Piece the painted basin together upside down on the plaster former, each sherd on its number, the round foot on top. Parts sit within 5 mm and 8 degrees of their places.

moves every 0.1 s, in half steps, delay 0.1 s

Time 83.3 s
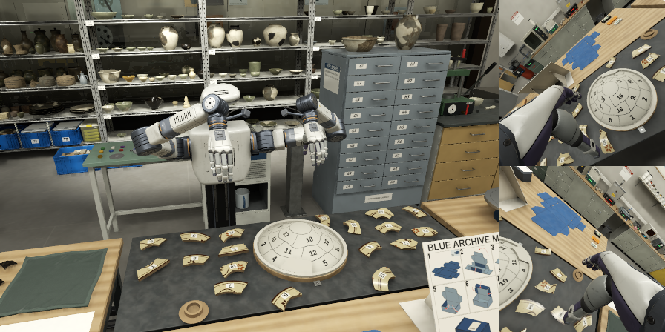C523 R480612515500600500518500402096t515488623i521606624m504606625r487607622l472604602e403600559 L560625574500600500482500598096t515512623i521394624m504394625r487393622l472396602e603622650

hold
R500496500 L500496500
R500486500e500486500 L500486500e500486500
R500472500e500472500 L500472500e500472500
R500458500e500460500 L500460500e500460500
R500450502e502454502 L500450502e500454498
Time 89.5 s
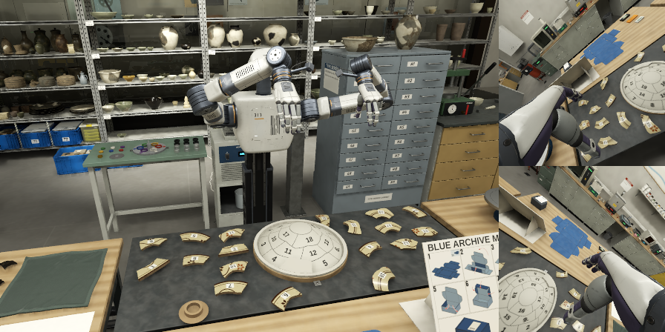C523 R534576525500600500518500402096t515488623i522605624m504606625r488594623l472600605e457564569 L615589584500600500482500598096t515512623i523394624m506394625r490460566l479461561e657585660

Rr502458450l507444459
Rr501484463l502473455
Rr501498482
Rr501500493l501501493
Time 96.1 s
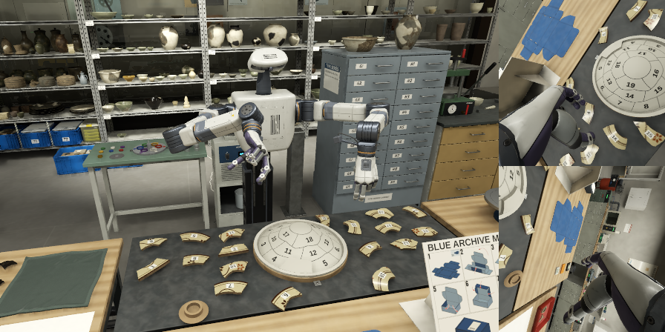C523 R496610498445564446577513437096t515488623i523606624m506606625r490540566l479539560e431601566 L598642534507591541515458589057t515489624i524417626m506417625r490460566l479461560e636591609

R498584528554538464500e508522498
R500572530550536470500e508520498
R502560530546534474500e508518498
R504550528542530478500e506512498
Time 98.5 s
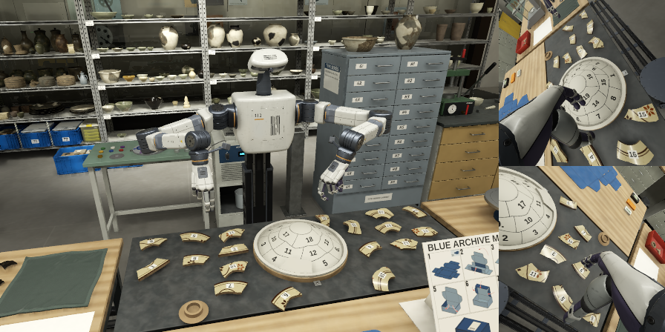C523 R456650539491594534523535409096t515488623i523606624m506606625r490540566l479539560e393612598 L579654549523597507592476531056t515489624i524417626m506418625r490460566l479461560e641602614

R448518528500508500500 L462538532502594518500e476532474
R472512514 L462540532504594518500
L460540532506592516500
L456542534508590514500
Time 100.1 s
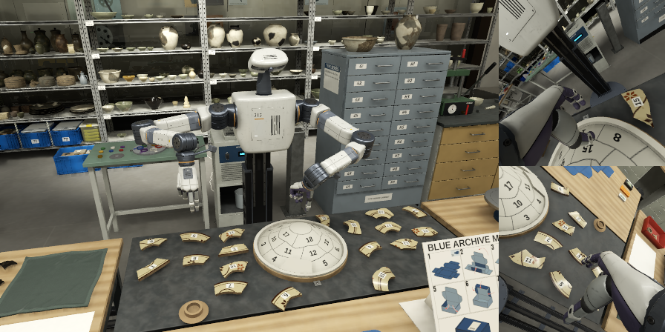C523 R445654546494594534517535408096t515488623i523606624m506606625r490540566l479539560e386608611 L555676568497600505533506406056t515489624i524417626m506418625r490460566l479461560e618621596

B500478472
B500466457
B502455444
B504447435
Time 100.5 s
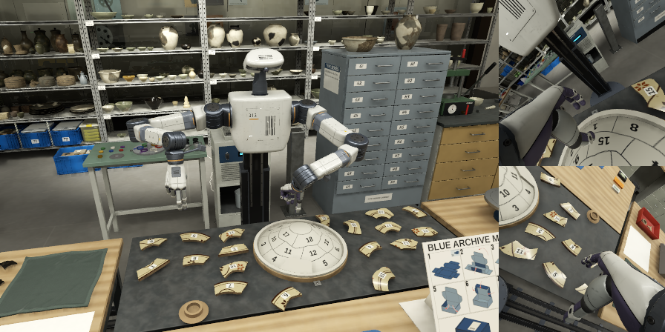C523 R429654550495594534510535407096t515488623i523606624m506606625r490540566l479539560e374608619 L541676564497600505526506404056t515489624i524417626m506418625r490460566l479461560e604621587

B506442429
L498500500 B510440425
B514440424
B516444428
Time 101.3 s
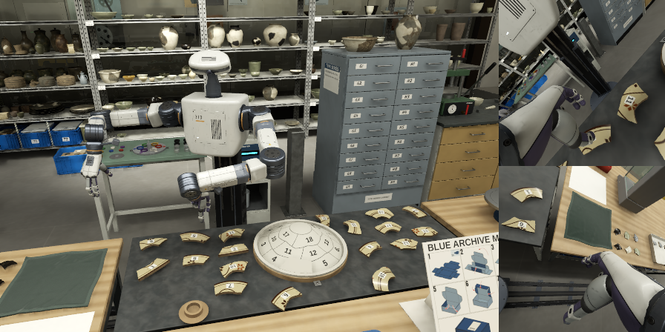C523 R340655582510594533473535410096t515488623i523606624m506606625r490540566l479539560e318608667 L448676552501600506487506401056t515489624i524417626m506418625r490460566l479461560e518621547

B506489483
hold
hold
L506500500500500502500
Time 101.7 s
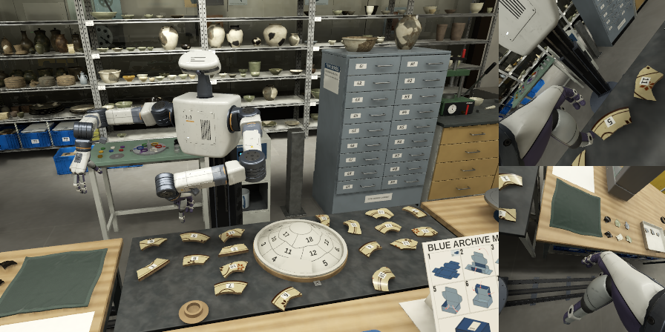C523 R329655588512594532467534412096t515488623i523606624m506606625r490540566l479539560e312608675 L435676551501600506480506402056t515489624i524417626m506418625r490460566l479461560e504621543

hold
hold
hold
hold
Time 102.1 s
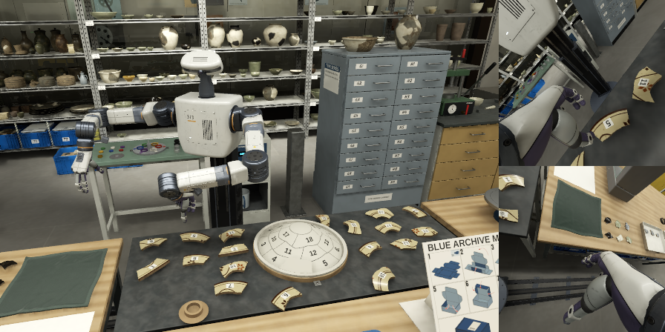C523 R330654588512594532467534412096t515488623i523606624m506606625r490540566l479539560e312608674 L436676551500600506481506402056t515489624i524417626m506418625r490460566l479461560e505621543

hold
L508520498500498500500
L510542498500496500500
L514560496500494498500
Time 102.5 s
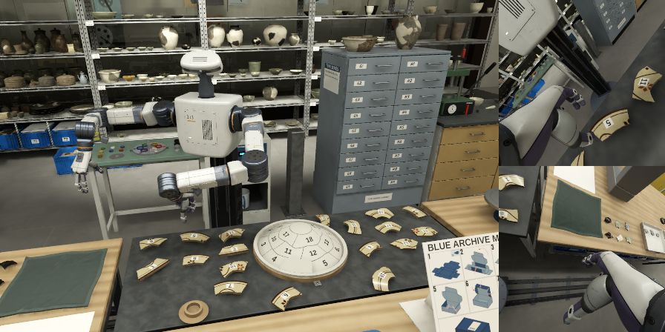C523 R330654588511594532467534412096t515488623i523606624m506606625r490540566l479539560e312608674 L436677551500600506481506402056t515489624i524417626m506418625r490460566l479461560e505621543

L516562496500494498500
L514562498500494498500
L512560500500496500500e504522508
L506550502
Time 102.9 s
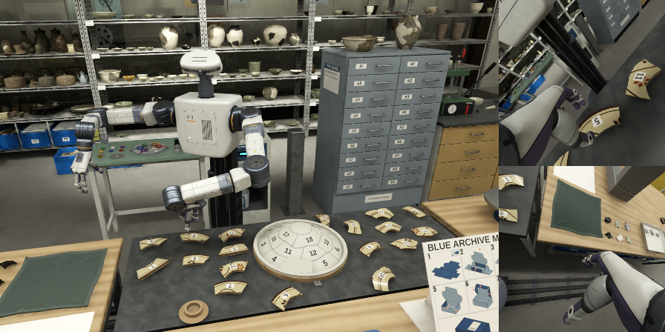C523 R330654588512594532467534412096t515488623i523606624m506606625r490540566l479539560e312608674 L439690551501600506485506401056t515489624i524417626m506418625r490460566l479461560e507627545

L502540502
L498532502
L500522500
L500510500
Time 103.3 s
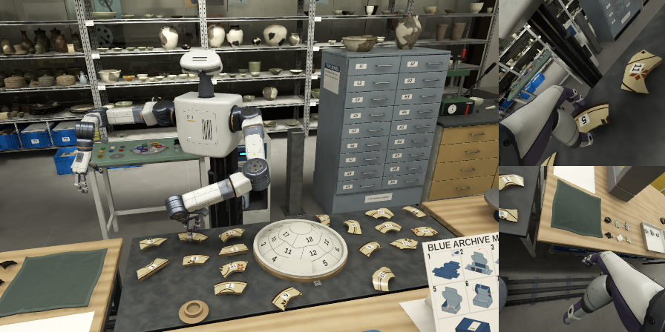C523 R330654588512594532467534412096t515488623i523606624m506606625r490540566l479539560e312608674 L440699551501600506486506401056t515489624i524417626m506418625r490460566l479461560e506631546

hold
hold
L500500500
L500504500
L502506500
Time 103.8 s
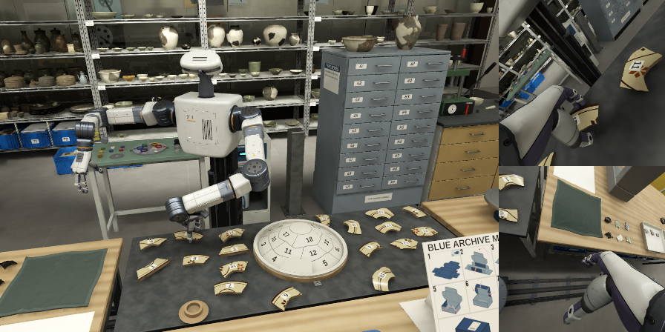C523 R330654588512594532467534412096t515488623i523606624m506606625r490540566l479539560e312608674 L440700551501600506486506401056t515489624i524417626m506418625r490460566l479461560e506632547

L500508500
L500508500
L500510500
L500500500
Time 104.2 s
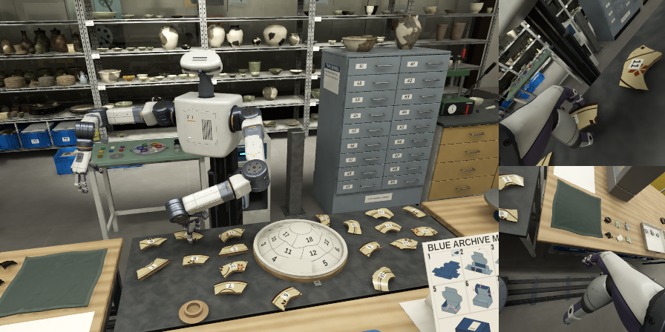C523 R330654588512594532467534412096t515488623i523606624m506606625r490540566l479539560e312608674 L440702551501600506486506401056t515489624i524417626m506418625r490460566l479461560e505632547

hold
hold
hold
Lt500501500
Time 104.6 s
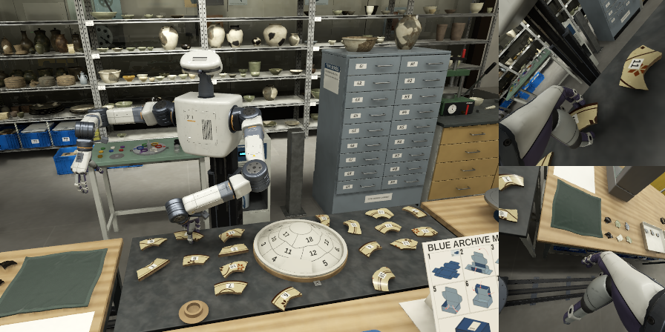C523 R330654588512594532467534412096t515488623i523606624m506606625r490540566l479539560e312608674 L440702551501600506486506401056t515488624i524417626m506418625r490460566l479461560e505632547

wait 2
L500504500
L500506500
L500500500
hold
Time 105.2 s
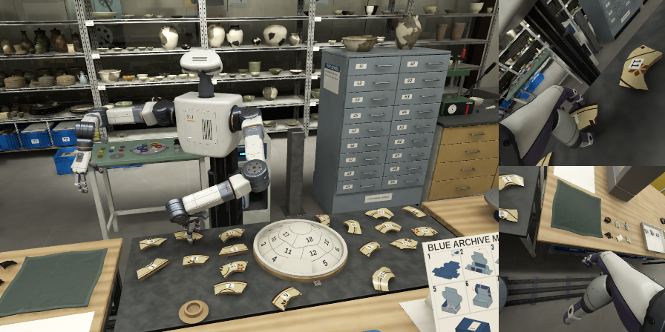C523 R330654588512594532467534412096t515488623i523606624m506606625r490540566l479539560e312608674 L440702551501600506486506401056t515489624i524417626m506418625r490460566l479461560e505632547

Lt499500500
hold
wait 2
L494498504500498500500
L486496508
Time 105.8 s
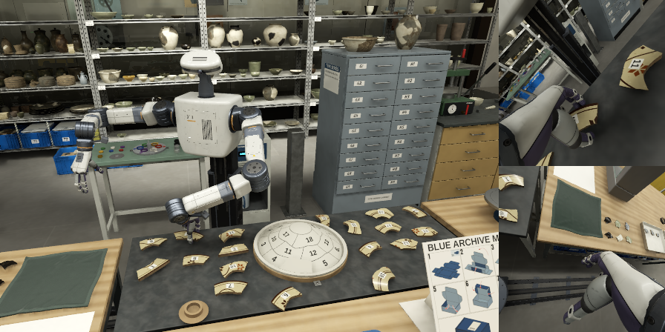C523 R330654588512594532467534412096t515488623i523606624m506606625r490540566l479539560e312608674 L440702551501600506486506401056t515489624i524417626m506418625r490460566l479461560e505632547

L480496510
L476498510
L478498510
L482500508
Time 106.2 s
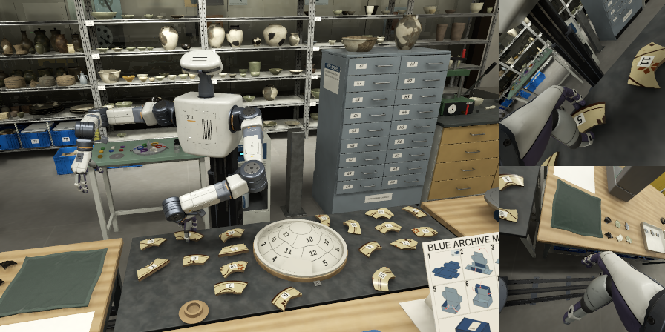C523 R330654588512594532467534412096t515488623i523606624m506606625r490540566l479539560e312608674 L436701553501600506487506401056t515489624i524417626m506418625r490460566l479461560e503633547

L488500504
hold
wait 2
Lt500495500i500505500m500505500
hold
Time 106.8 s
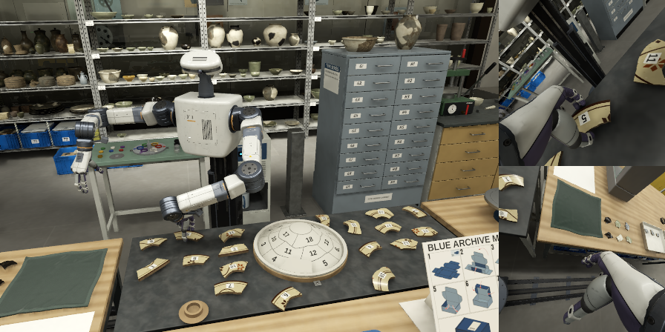C523 R330654588512594532467534412096t515488623i523606624m506606625r490540566l479539560e312608674 L434701554501600506487506401056t515489624i524417626m506418625r490460566l479461560e501633547

Lt500495500i500505500m500505500
Lt500496500i500505500m500505500
Lt500496500i500506500m500505500
Lt500501500i500506500m501500500
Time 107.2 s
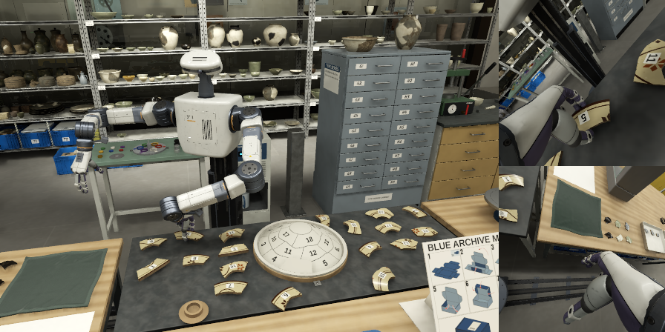C523 R330654588512594532467534412096t515488623i523606624m506606625r490540566l479539560e312608674 L434701554501600506487506401045t515484624i524424626m506423626r490460566l479461560e501633547

Lt501497499i500501499m500501499
Lt501491499i499502499m500503499r500499498l500500498
Lt501486498i499504499m500506498r500500497
Lr500500497l500500497
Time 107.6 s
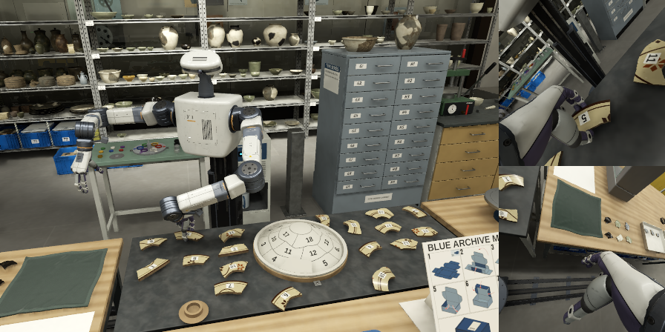C523 R330654588512594532467534412096t515488623i523606624m506606625r490540566l479539560e312608674 L434701554501600506487506401044t515484624i524425625m506425625r490460565l479461559e501633547

L500484500i500506499r500500497
L502458500m500506499r500500497l501499497
L514430494498488500500r500500497
L534412486498472500500e570454488
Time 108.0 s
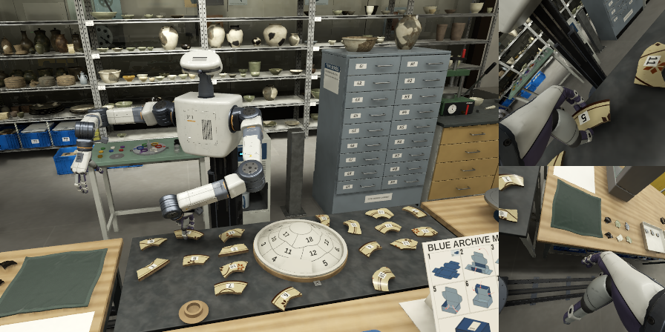C523 R330654588512594532467534412096t515488623i523606624m506606625r490540566l479539560e312608674 L434697554501600506487506401043t515483624i524425625m507425625r490460562l479460556e502632547

L566408470494450500500r500499497l500500498
L596420460492432498500
L616438451490418496500
L622456447490408496500r499499498l500499498e664454557
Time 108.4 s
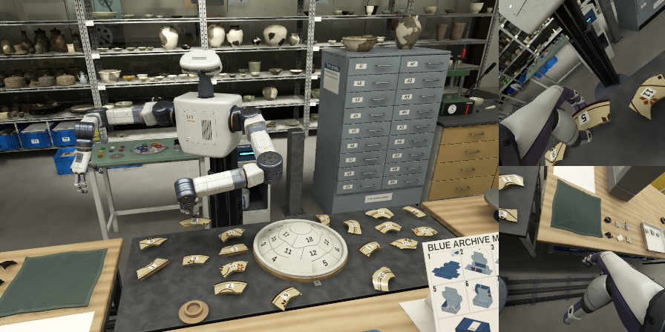C523 R330654588512594532467534412096t515488623i523606624m506606625r490540566l479539560e312608674 L446680548500600501519501402043t515483624i524426625m507425625r490459558l479460553e523623546

L624470445490400494500
L620480447490398492500
L616486449492398490500r500498499l500499499
L610490450494400488500
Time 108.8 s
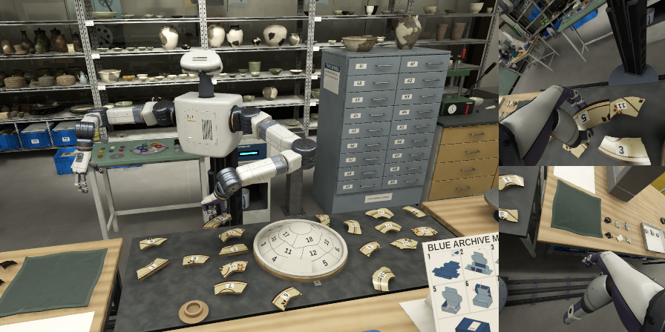C523 R330654588512594532467534412096t515488623i523606624m506606625r490540566l479539560e312608674 L471673537505600495576493436043t515483624i524426625m507425625r490459556l478459551e555614560

L606494450496398486500
L604496450498398486500
L602498452500400486500
L604500450502400486500
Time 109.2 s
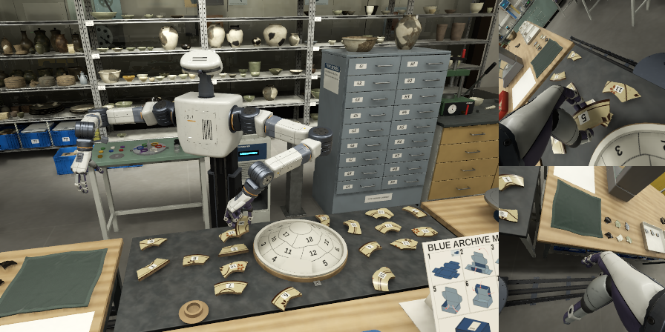C523 R330654588512594532467534412096t515488623i523606624m506606625r490540566l479539560e312608674 L494672527516599500599484503043t515483624i524426625m507425625r490457556l478458551e571608576

L604500450504398488500
L608502448508396488500
L610502448510398490500
L614504445510400490500
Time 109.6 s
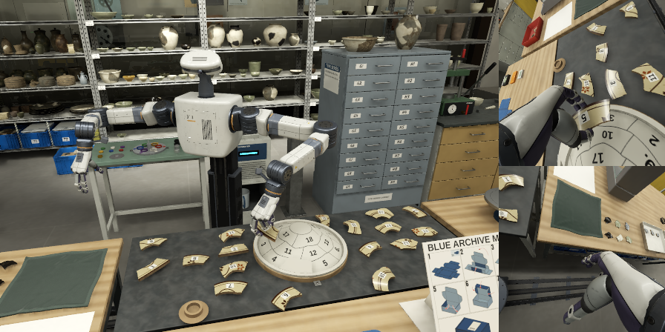C523 R330654588512594532467534412096t515488623i523606624m506606625r490540566l479539560e312608674 L515672517519597517571475566043t515483624i524426625m507425625r490457556l478458551e577605585

L620506441512398492500
L626510441514398496500
L628516441512402498500e490502476
L632524441512408500500
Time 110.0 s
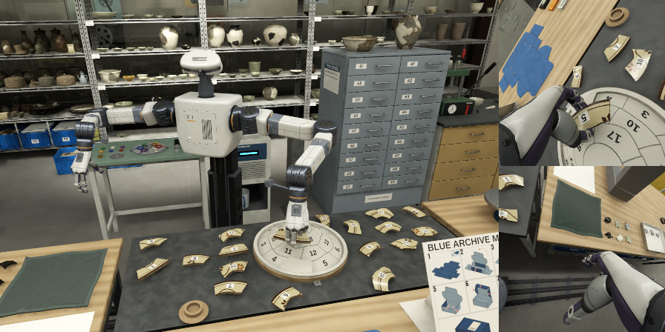C523 R330654588512594532467534412096t515488623i523606624m506606625r490540566l479539560e312608674 L539673506504594535509465593043t515483624i524426625m507425625r490457556l478458551e577605585

L626528445510418500500
L610536456510434502500
L580538470506452502500
L546542488504470500500
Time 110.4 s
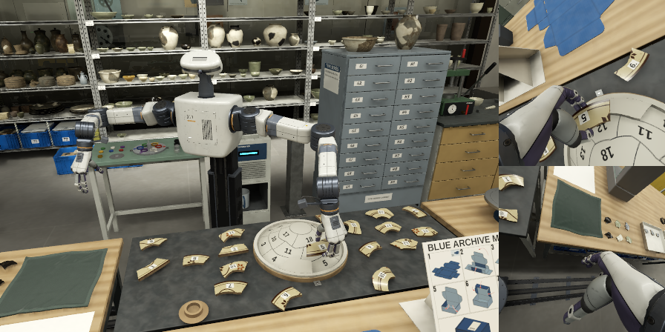C523 R330654588511594532467534412096t515488623i523606624m506606625r490540566l479539560e312608674 L564678495481591538457458580043t515483624i524426625m507425625r490457556l478458551e572607578

L518534500502484500500
hold
L498504502
hold
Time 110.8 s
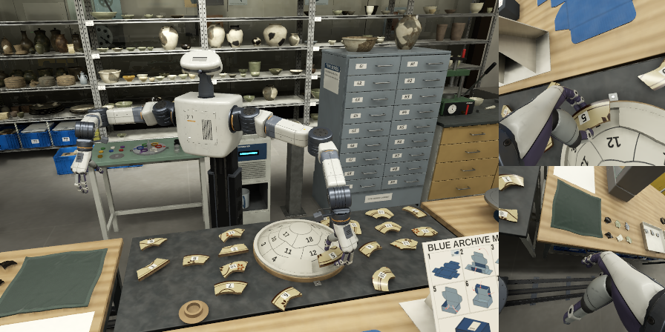C523 R330654588512594532467534412096t515488623i523606624m506606625r490540566l479539560e312608674 L571685494475590536446456572043t515483624i524426625m507425625r490457556l478458551e570610575

hold
L496506506500502498500
L492514514
L490520518502502498500
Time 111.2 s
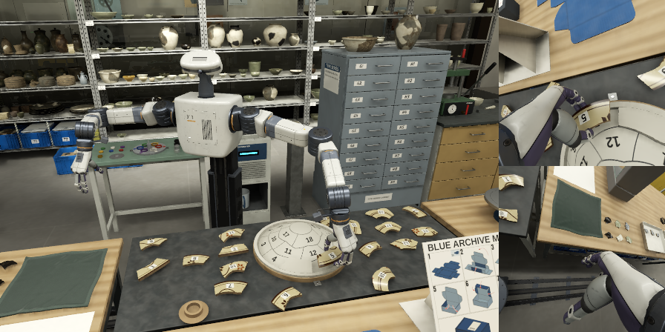C523 R330654588512594532467534412096t515488623i523606624m506606625r490540566l479539560e312608674 L570685494476590536446457572043t515483624i524426625m507425625r490457556l478458551e570609576

L490522516
L492520512
L494518512
L496514510
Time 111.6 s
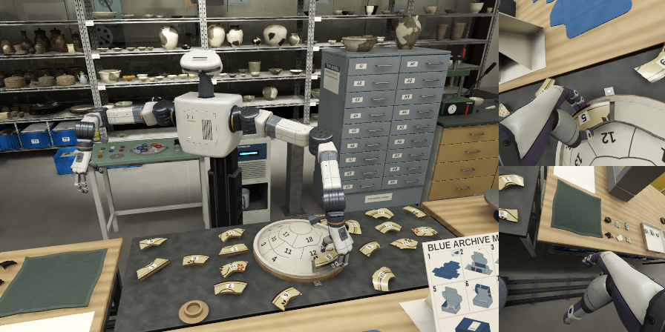C523 R330654588512594532467534412096t515488623i523606624m506606625r490540566l479539560e312608674 L568689498477590537446457572043t515483624i524426625m507425625r490457556l478458551e571610577

L496512506500502500500
L494506502500504500500
L492504500500504500500
hold
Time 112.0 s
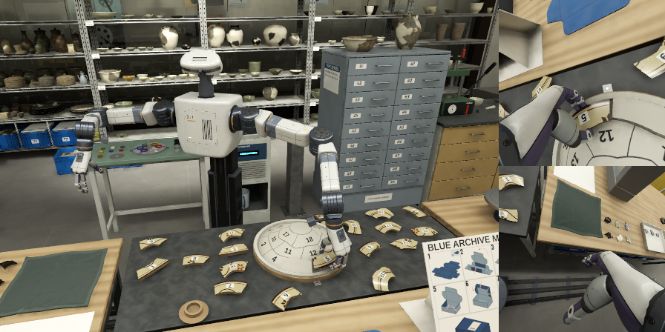C523 R330654588512594532467534412096t515488623i523606624m506606625r490540566l479539560e312608674 L567692499478590537447456573043t515483624i524426625m507425625r490457556l478458551e571610578

L498500498
hold
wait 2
Lt500494499i499503499m500503499
Lt501500500i500501500m500501500
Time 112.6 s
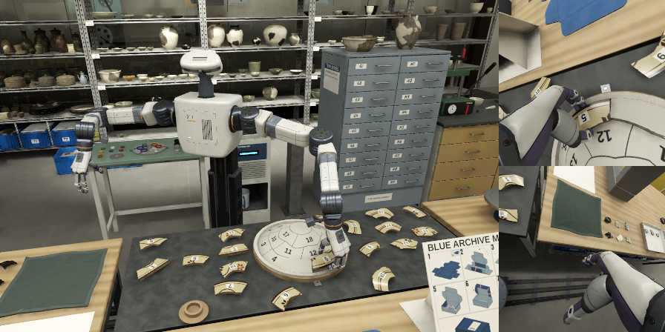C523 R330654588512594532467534412096t515488623i523606624m506606625r490540566l479539560e312608674 L567692499478590538448457573043t515483624i524426625m507425625r490457556l478458551e571610577

Lt500502500i500498500m500498500
Lt500503500i500496500m500496500
Li500497500
Lt500501500i500497500r500501502l500501501
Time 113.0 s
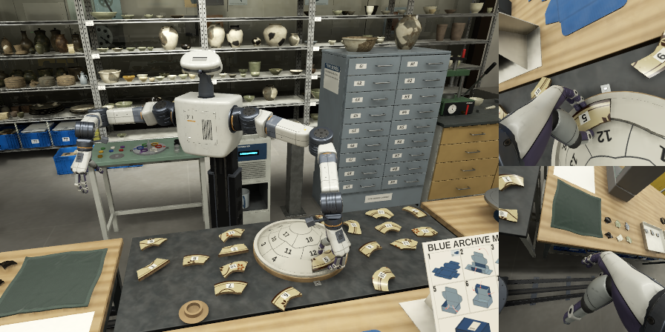C523 R330654588512594532467534412096t515488623i523606624m506606625r490540566l479539560e312608674 L567692499478590538448457573047t515485624i524423625m507422625r490457556l478458551e571610577

L500498500
L502496498l500500501
L504492496r500500502l501500501
L504488494l500500503
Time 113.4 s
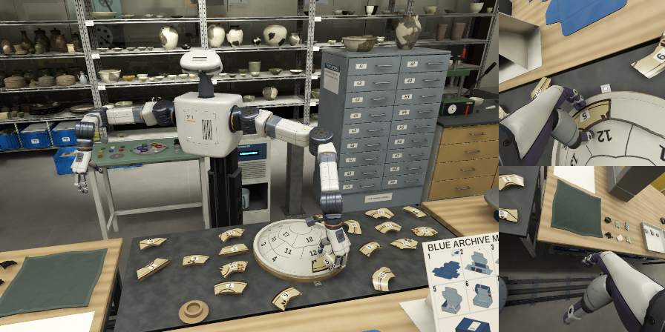C523 R330654588512594532467534412096t515488623i523606624m506606625r490540566l479539560e312608674 L567692499478590537448457573051t515486624i524420625m507421625r490458558l478459552e571610577

L504480486r500503504l501502505
L504466476500500498500r500503504
L486460462496500494500r500502504l500500503
L456464448492498486500l500500502
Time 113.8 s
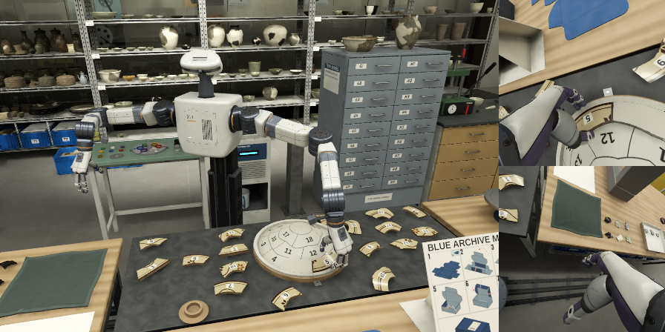C523 R330654588512594532467534412096t515488623i523606624m506606625r490540566l479539560e312608674 L568687496478590538448457573051t515486624i524420625m507421625r490460562l479460556e570610576

L420472440486494478500r500500502e468496460
L398478434482492470500l501501502e456498450
L386484433480492464500r500499501e440502438
L384490435480490462500r500499501
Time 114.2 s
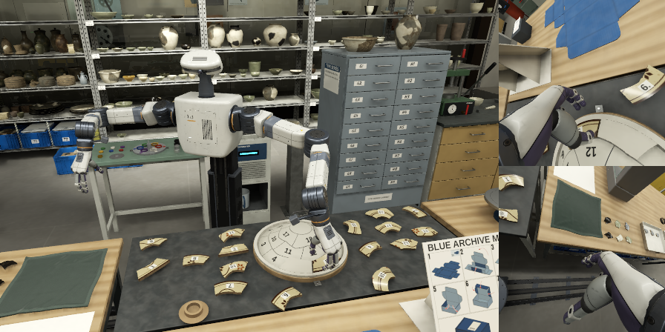C523 R330654588511594532467534412096t515488623i523606624m506606625r490540566l479539560e312607674 L554681484490595529440471575051t515486624i524420625m507421625r490461565l478461559e564610568

L390492438482492466500r500499501
L408496446486492472500
L430506458492494480500
L452516472494496488500
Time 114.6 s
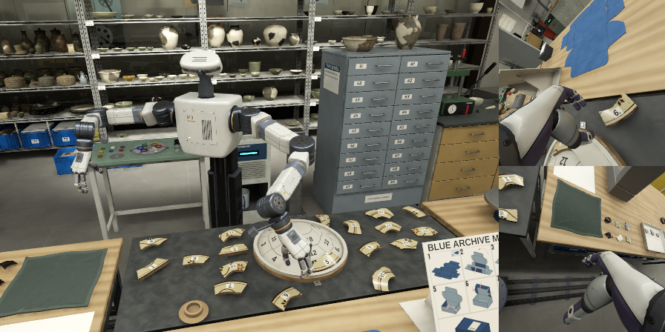C523 R330654588511594532467534412096t515488623i523606624m506606625r490540566l479539560e312608674 L533680471512598516432496573051t515486624i524420625m507420625r490460566l479461560e547612555

L476520486
L490512496
hold
hold
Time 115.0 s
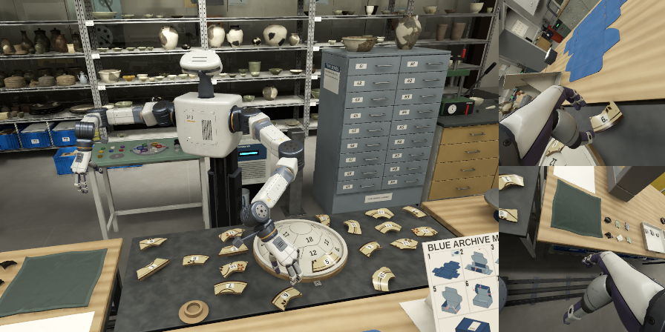C523 R330654588512594532467534412096t515488623i523606624m506606625r490540566l479539560e312608674 L527682467517598514430502572051t515486624i524420625m507420625r490460566l479461560e539615550

L500500500500500498500
hold
hold
L498516496
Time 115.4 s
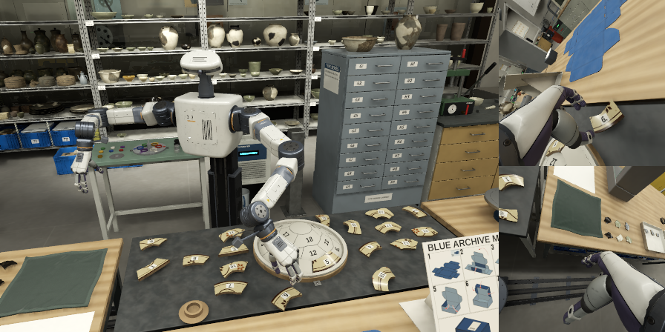C523 R330654588512594532467534412096t515488623i523606624m506606625r490540566l479539560e312608674 L527682467518597514430502572051t515486624i524420625m507420625r490460566l479461560e539615550

L496534490500500502500
L494548488
L496552490
L500552496
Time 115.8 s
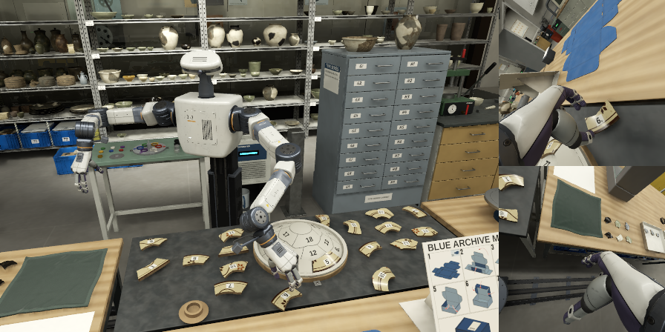C523 R330654588512594532467534412096t515488623i523606624m506606625r490540566l479539560e312608674 L526688466517598514430501572051t515486624i524420625m507420625r490460566l479461560e535618549

L504548500
L506538502
L504532504
L504524504
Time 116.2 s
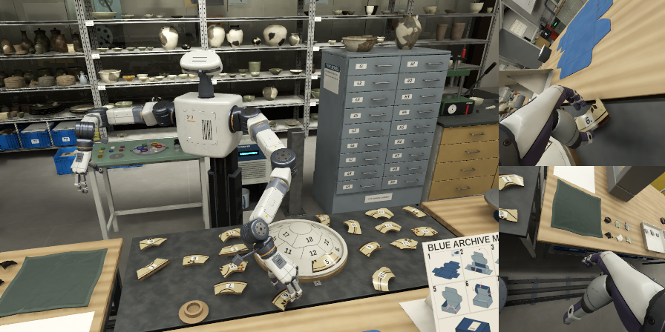C523 R330654588512594532467534412096t515488623i523606624m506606625r490540566l479539560e312608674 L526698465517598514430501572051t515486624i524420625m507420625r490460566l479461560e532623549

L502518504
hold
L500502500
Le498492498
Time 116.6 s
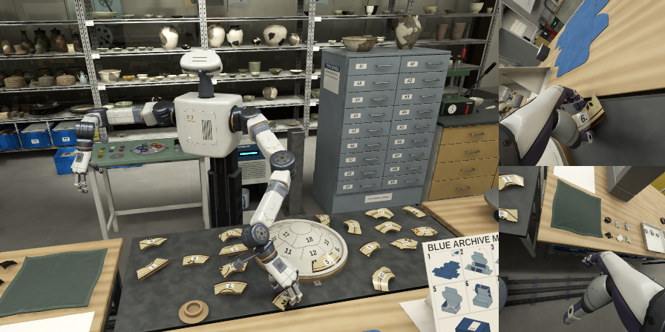C523 R330654588512594532467534412096t515488623i523606624m506606625r490540566l479539560e312608674 L527702466517598514430502572051t515486624i524420625m507420625r490460566l479461560e531624549

hold
hold
hold
Lt500495500i500505500m500505500
